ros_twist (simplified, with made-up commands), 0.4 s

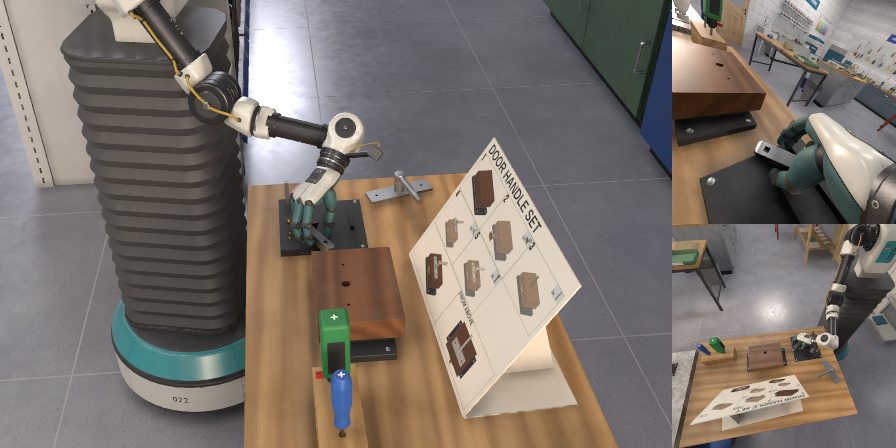R 452 -466 28, 6 -33 -94, -62 -75 23, 38, tips 15 20 124, 24 73 126, 6 73 125, -10 40 66, -22 39 60. Base. Camera 671 -1725 1010, -11 79 -60, 99 13 -1

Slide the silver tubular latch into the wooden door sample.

twist: {linear: {x: 0.000, y: 0.000, z: 0.000}, angular: {x: 0.00, y: 0.00, z: 0.00}}
gripper: {position: 0.024}
thumb: {thumb_x: 0.000, thumb_y: 0.019, thumb_z: 0.002}
index: {index_x: 0.000, index_y: -0.022, index_z: 0.000}
middle: {middle_x: 0.000, middle_y: -0.017, middle_z: 0.000}
ring: {ring_x: 0.000, ring_y: 0.000, ring_z: 0.000}
little: {little_x: 0.000, little_y: 0.000, little_z: 0.000}
cmd_vel: {linear: {x: 0.000, y: 0.000}, angular: {z: 0.000}}
